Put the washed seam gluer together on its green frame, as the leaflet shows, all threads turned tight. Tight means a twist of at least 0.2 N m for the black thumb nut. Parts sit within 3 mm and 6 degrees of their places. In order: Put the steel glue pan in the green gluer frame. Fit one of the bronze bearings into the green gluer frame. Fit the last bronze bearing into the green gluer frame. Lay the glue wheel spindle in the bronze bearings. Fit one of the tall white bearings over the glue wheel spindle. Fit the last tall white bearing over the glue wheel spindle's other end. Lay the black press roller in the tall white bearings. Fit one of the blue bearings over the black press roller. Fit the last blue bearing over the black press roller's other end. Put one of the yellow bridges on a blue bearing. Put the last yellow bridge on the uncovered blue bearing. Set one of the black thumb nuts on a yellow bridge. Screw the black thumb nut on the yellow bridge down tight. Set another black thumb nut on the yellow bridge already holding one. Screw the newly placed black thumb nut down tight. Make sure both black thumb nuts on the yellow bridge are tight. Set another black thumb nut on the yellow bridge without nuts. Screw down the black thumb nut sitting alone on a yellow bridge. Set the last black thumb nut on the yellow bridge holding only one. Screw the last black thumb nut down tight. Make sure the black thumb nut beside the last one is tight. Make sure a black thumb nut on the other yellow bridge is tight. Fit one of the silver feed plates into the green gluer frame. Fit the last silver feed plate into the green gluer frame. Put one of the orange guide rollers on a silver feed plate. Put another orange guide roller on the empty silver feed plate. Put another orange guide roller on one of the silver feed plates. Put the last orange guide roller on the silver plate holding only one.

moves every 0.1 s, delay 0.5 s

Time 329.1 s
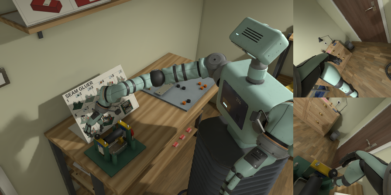C538 R440703446500600500419500441040t513513605i520565605m505565605e513666508 L555629332500600500584500555081t513510603i518411604m503410605e636618318

R501503501
hold
hold
Re501503497
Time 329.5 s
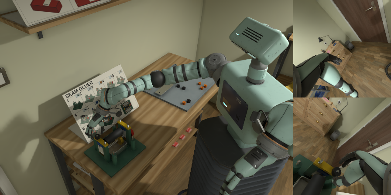C538 R440707447500600500419500441040t513513605i520565605m505565605e514668509 L555629332500600500584500555081t513510603i518411604m503410605e636618318

R501498501e504512492
Re507519487
R501499501500500501500e508520484
Re508518483
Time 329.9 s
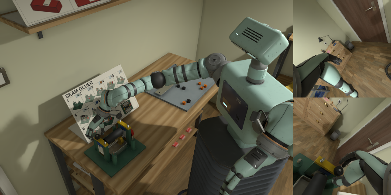C538 R440709446500600500419500441040t513513605i520565605m505565605e514669508 L555629332500600500584500555081t513510603i518411604m503410605e636618318

Re508516481
Re506512483
hold
R501499501
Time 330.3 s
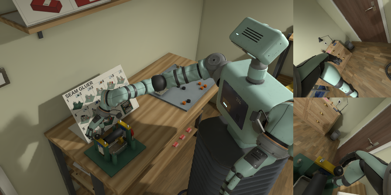C538 R440709446500600500419500441040t513513605i520565605m505565605e517676504 L555629332500600500584500555081t513510603i518411604m503410605e636618318

hold
hold
R501497501
R501490501
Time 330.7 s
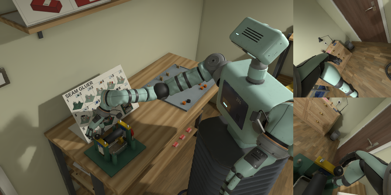C538 R440709446500600500419500441040t513513605i520565605m505565605e519681498 L555629332500600500584500555081t513510603i518411604m503410605e636618318

R502482503t500502500i500499500
R507476509500501500500t500506500i500497500m500498500
R514474517t500501500i500499500m501500500
R523481527500502500500m500499500
R531491537500503499500
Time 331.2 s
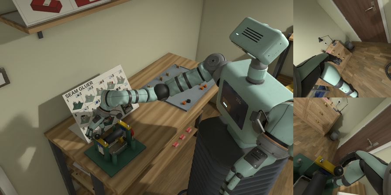C538 R440709446500600500419500441040t513513605i520565605m505565605e520681498 L555629332500600500584500555081t513510603i518411604m503410605e636618318

R535497542500503499500
R536499542500503499500
R536500541500502499500e524518534
R535500541500502499500e526516533
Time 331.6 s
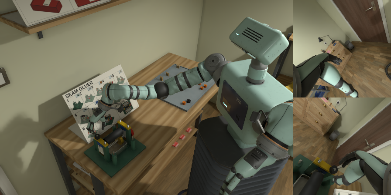C538 R444699451499600500418499442036t513516605i520564605m506565605e521683505 L555629332500600500584500555081t513510603i518411604m503410605e636618318

R535501542500503499500e528512535
R536503542500503499500e531510536
R536504541500503499500e533508534
R535506541500503499500e536507532
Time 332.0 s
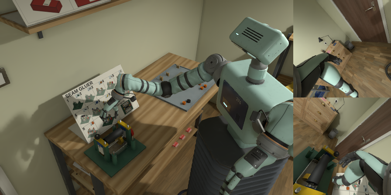C538 R459698469499600500416499446037t512514605i520564605m505564605e531692521 L555629332500600500584500555081t513510603i518411604m503410605e636618318

R535507541500503499500e539506530
R535508541500503499500e542505527
R535509540500503499500e545505523
R535509540501502499500e547504518
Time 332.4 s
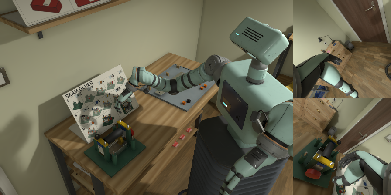C538 R475699487499600500414499450037t512514605i520564605m505564605e545698537 L555629332500600500584500555081t513510603i518411604m503410605e636618318

R535511540501502499500e549504513
R535512540500503499500e551504508
R535512540500503499500e550504504
R535512540500503499500e549503499
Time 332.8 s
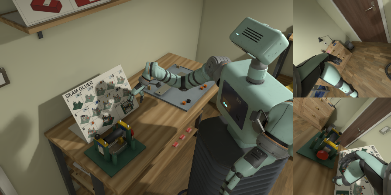C538 R490702505499600499411499454037t512514605i520564605m505564605e564701548 L555629332500600500584500555081t513510603i518411604m503410605e636619318

R535513540500503499500e547502495
R534513540501503499500e544501493
R534513540501503499500e541500491
R534513540500503500500e538499489
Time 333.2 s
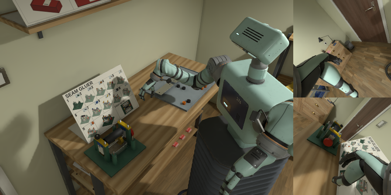C538 R503706520499600500410499457037t512514605i520564605m505564605e581702552 L555629332500600500584500555081t513510603i518411604m503410605e636618318

R534513540500504500500e534498489
R535513540501504499500e530497489
R534513540501503499500e525496490
R533513539500503499500e521495492
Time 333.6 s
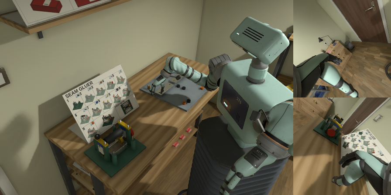C538 R518712538500600500408500461037t512514605i520564605m505564605e602704550 L556629332500600500584500555081t513510603i518411604m503410605e636618318

R534513539500503499500e518495494
R534513540501503500500e514496495
R533512539501503500500e511496497
R533512538500503499500e508495500
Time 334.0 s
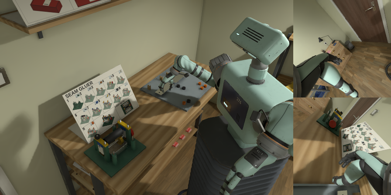C538 R535719558500600500406500466037t512514605i520564605m505564605e619703544 L556629332500600500584500555081t513510603i518411604m503410605e636618318

R531511537500503499500e505495503
R528511534501503499500e502495504
R523511527e500497503
R517511520501502500500
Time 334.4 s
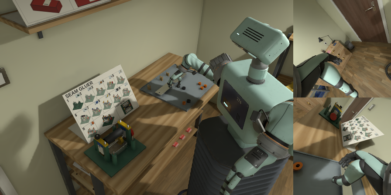C538 R550725575499600500405499470037t512514605i520564605m505564605e626701542 L556629332500600500584500555081t513510603i518411604m503410605e636618318

R510511512
R503510504
R500506500
hold
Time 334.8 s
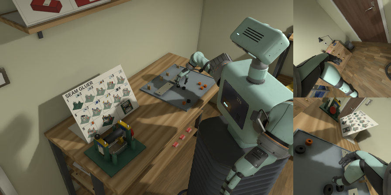C538 R563730591500600499403500474037t512514605i520564605m505564605e627699543 L556629332500600500584500555081t513510603i518411604m503410605e636618318

hold
R499499500
hold
hold
